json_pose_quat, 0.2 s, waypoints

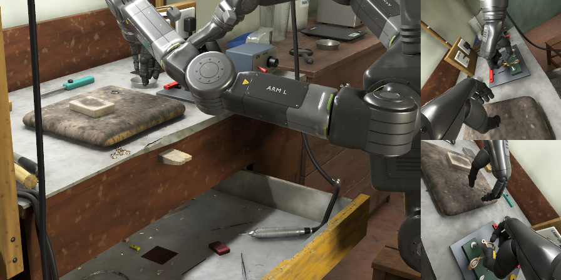R 586 -114 980, -4 -7 -100, 95 31 -7, 5, tips 18 32 107, 18 60 108, 7 44 63, -10 42 56, -22 41 51. L 653 25 1003, 0 0 -100, -20 98 0, 40, tips 15 -20 124, 21 -74 125, 4 -74 125, -12 -75 122, -28 -77 109. Base. Camera -159 1397 1458, 40 -84 -36, -90 -44 2
{"right": {"position": [0.586, -0.114, 0.980], "rotation": [0.004, 0.584, 0.810, -0.043], "gripper": 0.005, "thumb": [0.018, 0.032, 0.107], "index": [0.018, 0.060, 0.108], "middle": [0.007, 0.044, 0.063], "ring": [-0.010, 0.042, 0.056], "little": [-0.022, 0.041, 0.051]}, "left": {"position": [0.653, 0.025, 1.003], "rotation": [0.001, -0.100, 0.995, 0.000], "gripper": 0.040, "thumb": [0.015, -0.020, 0.124], "index": [0.021, -0.074, 0.125], "middle": [0.004, -0.074, 0.125], "ring": [-0.012, -0.075, 0.122], "little": [-0.028, -0.077, 0.109]}, "base": [0.000, 0.000, 0.000]}

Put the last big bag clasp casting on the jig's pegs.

{"right": {"position": [0.576, -0.122, 0.981], "rotation": [0.002, 0.752, 0.658, -0.034], "gripper": 0.000, "thumb": [0.018, 0.036, 0.104], "index": [0.019, 0.055, 0.106], "ring": [-0.011, 0.043, 0.056], "little": [-0.021, 0.040, 0.052]}, "left": {"rotation": [0.001, -0.100, 0.995, -0.001], "thumb": [0.015, -0.019, 0.124], "middle": [0.004, -0.075, 0.125]}}
